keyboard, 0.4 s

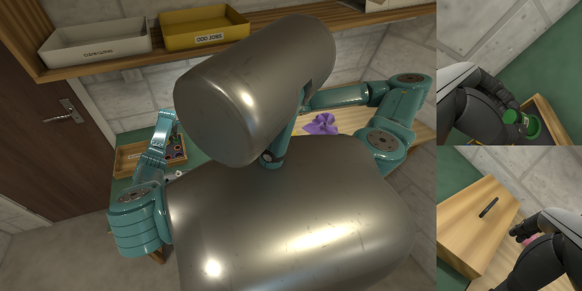R 202 605 631, 0 100 0, -27 0 96, 96, tips 15 -12 123, 21 106 124, 4 106 125. L -273 731 748, -1 100 -2, 35 -2 -94, 19, tips 15 -28 124, 21 -61 125, 4 -62 125. Base. Camera 1609, -4 75 66, 100 6 0

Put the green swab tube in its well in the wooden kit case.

L> x2 thumb -1 11 3 index 0 -7 2 middle -1 -5 2
